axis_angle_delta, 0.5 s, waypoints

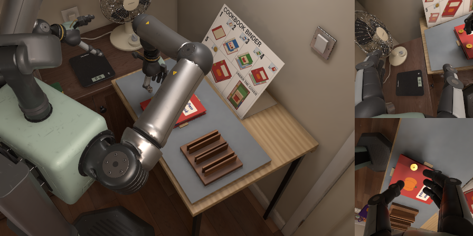R 536 21 156, 0 0 -100, 100 5 0, 41, tips 0 -30 145, 23 28 147, 0 28 147, -23 28 147. L 518 292 286, 79 -19 -58, -50 -75 -43, 126, tips 0 76 145, 23 -74 147, 0 -74 147, -23 -74 147. Base. Camera -189 -572 1195, 49 33 -81, 55 -83 0

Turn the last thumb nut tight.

done
